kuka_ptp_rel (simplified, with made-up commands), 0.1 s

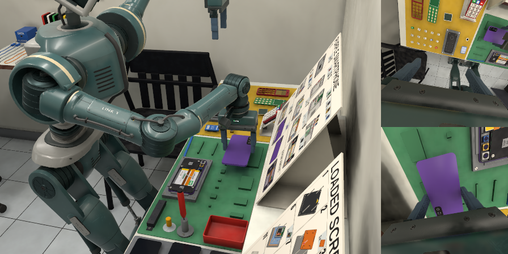R joints 71 2 -77 72 -113 94 -24, 489 44 50, 3 0 -100, -100 0 -3, 76. L joints -12 123 30 109 125 -92 32, 365 337 320, 0 0 -100, 0 -100 0, 110. Torso joints 362. Base. Camera 698 -992 759, -28 81 -51, 95 29 -7

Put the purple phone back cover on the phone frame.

R: PTP_REL {A1 -1.00, A2 4.01, A3 -0.02, A4 6.69, A5 0.24, A6 0.81, A7 2.46}
R: GRIP(73.0)
